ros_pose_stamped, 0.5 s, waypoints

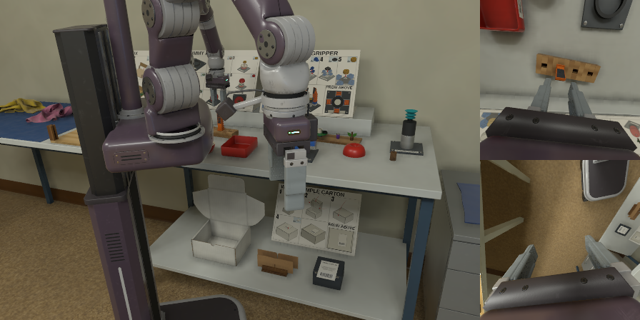R 237 -499 281, 0 0 -100, 0 100 0, 94. L 221 597 147, 0 0 -100, -79 61 0, 36. Base. Camera 103 -1018 557, 11 91 -39, 99 -14 -5
right_pose: {position: {x: 0.2370, y: -0.4989, z: 0.2808}, orientation: {x: 0.000, y: -1.000, z: 0.000, w: 0.001}}
right_gripper: {position: 0.0940}
left_pose: {position: {x: 0.2205, y: 0.5965, z: 0.1470}, orientation: {x: 0.443, y: -0.897, z: -0.002, w: 0.000}}
left_gripper: {position: 0.0356}
base: {forward: 0.0000, left: 0.0000, turn_left: 0.000}

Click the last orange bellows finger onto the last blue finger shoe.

right_pose: {position: {x: 0.2370, y: -0.4992, z: 0.2806}, orientation: {x: 0.000, y: -1.000, z: -0.001, w: 0.001}}
left_pose: {position: {x: 0.2199, y: 0.5976, z: 0.0638}, orientation: {x: 0.443, y: -0.897, z: -0.002, w: 0.003}}
base: {forward: -0.0001, left: 0.0000, turn_left: 0.000}
